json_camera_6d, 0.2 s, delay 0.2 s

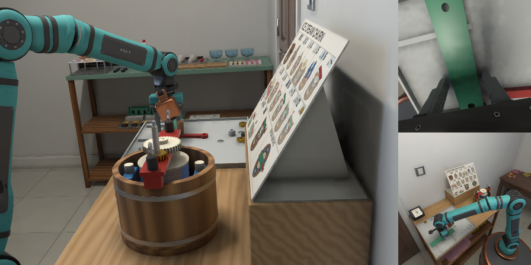R -105 -15 1504, 7 95 32, 99 -4 -9, 58. Camera 1284, -7 -95 -32
{"arm": {"position": [-0.105, -0.015, 1.504], "rotation": [0.076, -0.321, 0.944, 0.995, -0.039, -0.093], "gripper": 0.058}}

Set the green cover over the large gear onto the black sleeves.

{"arm": {"position": [-0.105, -0.016, 1.504], "rotation": [0.076, -0.324, 0.943, 0.995, -0.040, -0.093], "gripper": 0.033}}
